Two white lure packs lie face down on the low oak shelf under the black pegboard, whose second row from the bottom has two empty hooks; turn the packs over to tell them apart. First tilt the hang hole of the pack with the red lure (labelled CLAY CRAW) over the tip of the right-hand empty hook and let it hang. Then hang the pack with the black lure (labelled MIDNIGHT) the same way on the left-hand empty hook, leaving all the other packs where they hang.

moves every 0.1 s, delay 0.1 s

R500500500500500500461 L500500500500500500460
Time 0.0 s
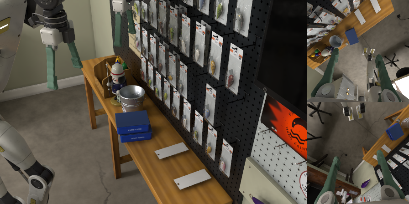C534 R432626466500600500534500594124e395540403 L470633555500600500466500406124e428532612

R503503501501502500500e500500500 L501500499499501499460
R508507502504505500500e498500497 L502501497499501498460e503506505
R516513504507510500500e499503492 L504502495497502497460e505510508
R524518506510515500500e503511487 L507503492496504496460e505512510
R532524508514519501500e510525480 L510502489495506495460e503512512
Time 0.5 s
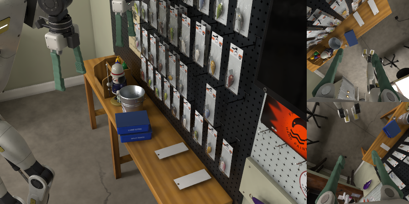C534 R435629467500600505541495591092e395541402 L471634554503600498464499407098e429534614

R537529509516523500500 L511503487494506493460e502511512
R540531509517525500500 L513504484492507491460e500512515
R540530510518525500500 L515505483491509490460
R540530510518525500500 L515505482490510490460
R541530510518525499500 L516504481489510489470
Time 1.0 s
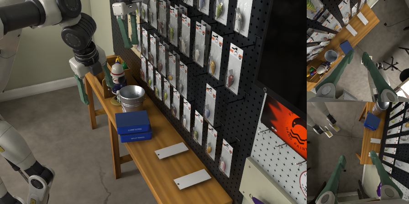C534 R456646472507594534577473559085e402559391 L478636545517597483450493414023e430540621

R542531509518525499500 L516505480489509489500
R542530509518526499500 L516505480490509489500
R542530509518526500500 L516504480490510489500
R541530509518526500500 L516504480489510489500
R542530509517526499500 L516505481489510489500
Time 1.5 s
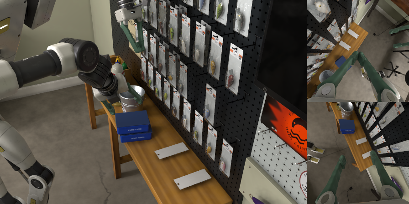C534 R478662477526580554593464508085e405586383 L487638535530587461434490426000e431551629

R542529509517526499500 L515505481489510489500
R542530508518525499500 L515504481489510489500
R542530507518525499500 L516504480489510489500
R542530507518526500500 L516503480490509489500
R542530508518526500500 L515503481490509489500
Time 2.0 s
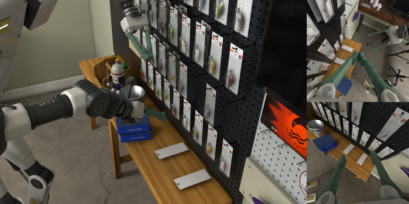C534 R497676481549564559587469461085e406613384 L495640525536573442421491440000e433564635

R542530508517526499500 L513503483490509490500
R541530508517526499500 L512504486491508491500
R539527507516525499500 L511502487492507492500
R534525505515522499500 L508502489493506494500
R527519504512517499500 L506501492495504495500
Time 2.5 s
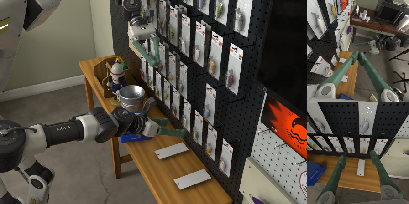C534 R521693486575547546556491418085e405637400 L502642516537555425411498454000e436573636

R518515503508513500500 L504501494497503496500
R511507502504508500500
hold
R501500499500501499500 L500500500499500500500
hold
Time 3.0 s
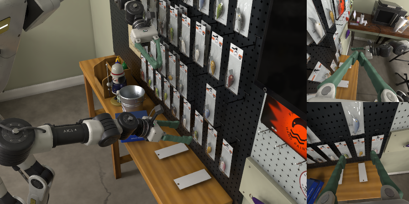C534 R528698487582543538542500409085e405645412 L504642514537550422409500458000e438576636

hold
R500500501
R500502501 L500502500
R499507501e499509500 L500507499e501505499
R499513500e500515498 L500512499e502509499
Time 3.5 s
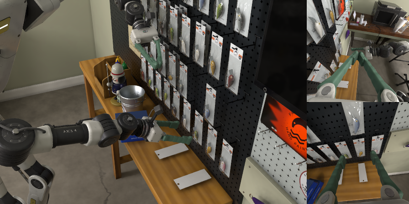C534 R528699487582542538542500409085e405646412 L504643514537550421409500458000e438576636

R499518500500500501500e501519496 L500517500500500501500e502514500
R501518500e503520495 L500519500e501518501
R500523500e503524496 L500524501e502522501
R500526500e502526497 L500526500e502523500
R500525500e502525498 L500525500e503523500
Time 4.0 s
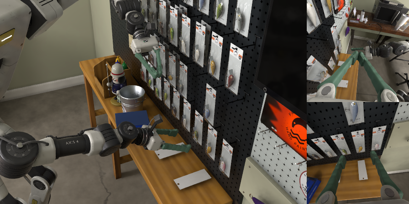C534 R527710487582543538542500409085e405656411 L504654514536550421409499458000e439584636

R500524500e501523497 L500523500e502522501
R500520500e502522497 L500520500e501521501
R500520500e502522497 L500520500e502521501
R500521500e501522498 L500521500e502521500
R501520500e501521498 L500520500e502520500
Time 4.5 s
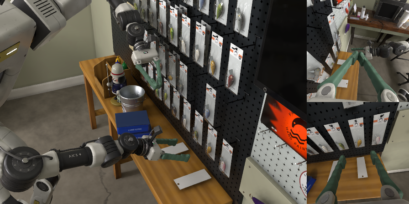C534 R527722487582543538542500409085e406668410 L504666514536550421409499458000e440596636

R501520500e502521498 L500521500e502520500
R500520500e502521497 L500520500e502521500
R499521500e501522497 L500521500e502521500
R500520500e501521498 L500520500e502521500
R501520500e502520498 L500520500e502520501
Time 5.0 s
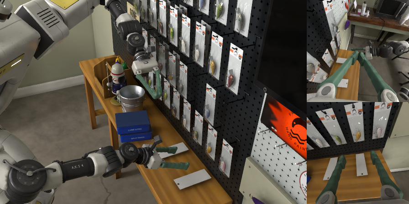C534 R527734487582543538542500409085e407680408 L504678514536550421409499458000e441607636

R501520500e502521498 L500520500e502520500
R500520500e502522497 L500520500e502521501
R500520500e502522496 L501520500e502522501
R500522500e502523496 L501521500e502522501
R500523499e502524496 L500523500e502523501
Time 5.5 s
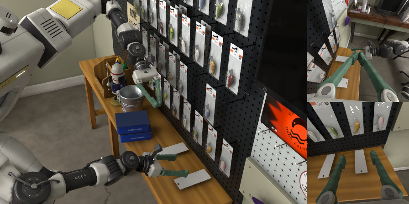C534 R528744487582543538542500409085e408691407 L504688514536550421409499458000e442618637

R500522499e502524496 L500522499e502523501
R501520500e503523496 L500521500e501522501
R500520500e503523496 L500521500e501523502
R500520500e503523495 L500520500e501523502
R500518500e503523494 L500518500e500522502
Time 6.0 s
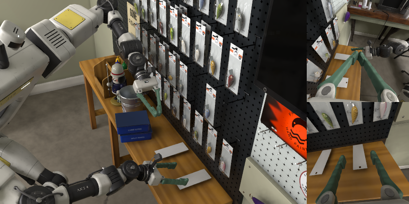C534 R528756486582543538542500409085e409704405 L504700514536550421409499458000e443630637

R500514501e504522493 L500515500e499522503
R501509500e503516494 L499509500500500499500e499516503
R501504500500500499500e502508497 Le499507501
hold
R499500500
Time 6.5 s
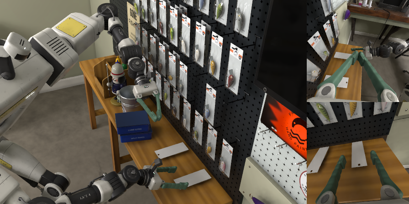C534 R528761487582542538542500409085e411713402 L504705514537550421409500458000e442639638

hold
hold
hold
R502506501
R505511502500500500488
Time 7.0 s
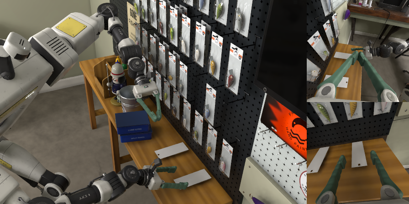C534 R528761487582542538542500409085e411713402 L504705514537550421409500458000e442639638

R507516503
R507517503
R506514503
R505510502
R503506501
